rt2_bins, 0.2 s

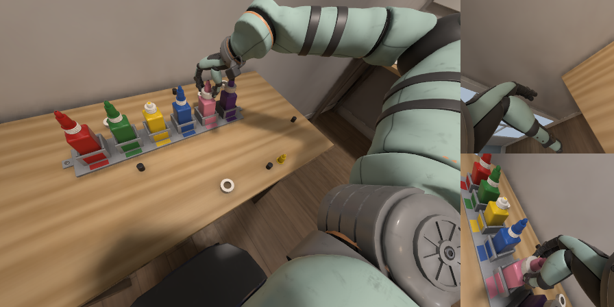R 559 -249 117, 0 0 -100, 90 43 0, 30, tips 13 19 104, 18 62 105, 3 61 105. L 441 388 284, 0 1 -100, -95 -30 0, 81, tips 13 10 103, 18 -89 104, 3 -90 105. Base. Camera 216 -46 406, 38 -41 -83, -53 -83 17

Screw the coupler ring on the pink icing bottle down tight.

0 128 128 128 128 128 108 214 129 136 124 128 122 126 128 125 127 128 128 128 128 128 128 0 128 128 128 128 128 128 128 128 128 128 128 128
